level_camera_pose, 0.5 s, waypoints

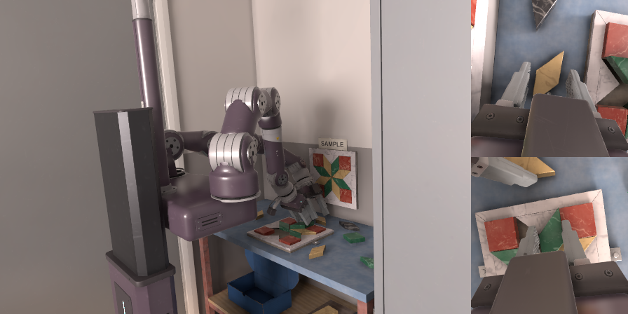R 218 475 1311, 43 84 33, 61 0 -79, 37. L 303 493 1405, 31 84 -45, -82 0 -57, 56. Base. Camera 527, -1 16 99, 100 8 0
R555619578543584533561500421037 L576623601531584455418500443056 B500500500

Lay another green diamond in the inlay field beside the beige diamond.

R554621578543584532561500420027 L576625600532584456419500442056 B501501500
